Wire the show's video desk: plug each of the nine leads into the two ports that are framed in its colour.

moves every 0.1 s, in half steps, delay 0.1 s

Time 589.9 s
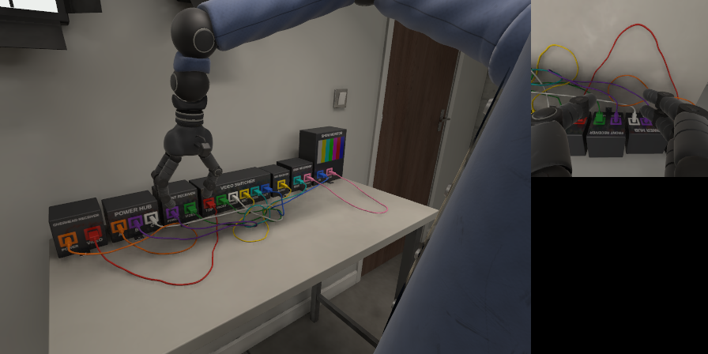C519 R455567414488599509419495442077t500449677i515549678m485549678e561442439

R636488508502500497500i500501500e623490518
R636486508e628494512
R638486509502502497500e633500508
R636488508502502497500e636504502
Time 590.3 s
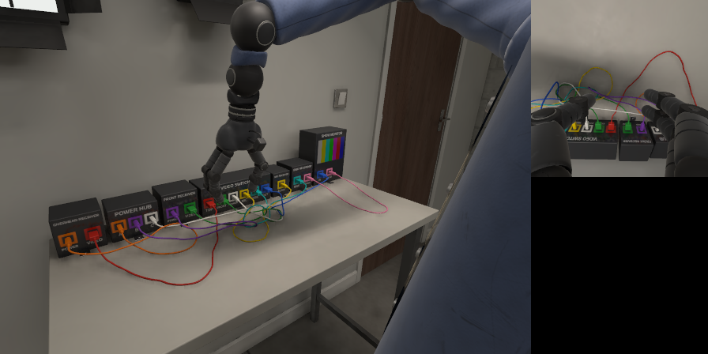C519 R484564417488599511419497442079t500448677i515550678m485550678e588439443

R635486506502500497500e639508497
R632488507502500497500e641514491
R616488507e628518489
R598490505502502497500e610520487
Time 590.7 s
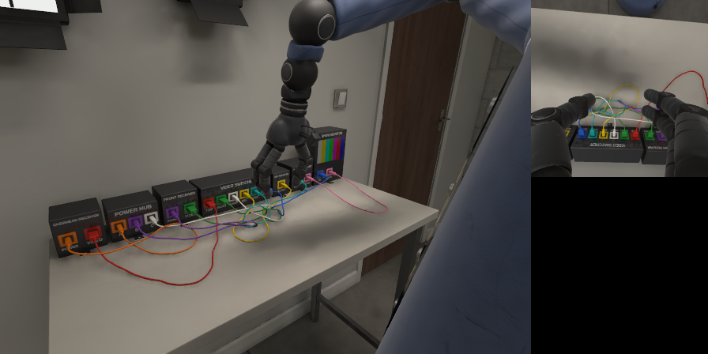C519 R512562419489599513418498442079t500448677i515550678m485550678e617440442

R572492503e581518487
R546494500e555516492
R521496499501500498500e531510496
hold
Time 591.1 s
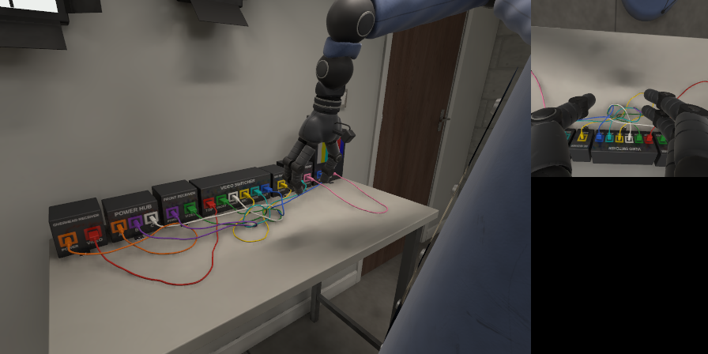C519 R528560420489598514418499443079t500448677i515550678m485550678e635444440

hold
hold
hold
hold
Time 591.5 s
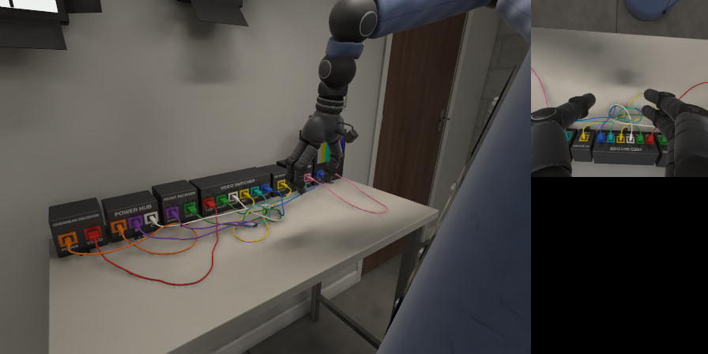C519 R529560420489598514418499443079t500448677i515550678m485550678e636443439

hold
R500498497
hold
hold
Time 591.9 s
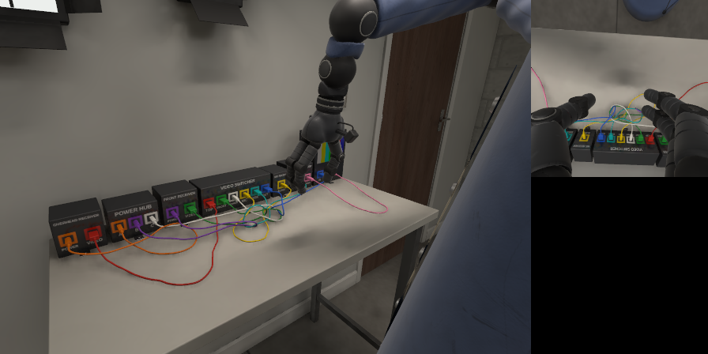C519 R529560421489598514418500443079t500448677i515550678m485550678e636443439

hold
hold
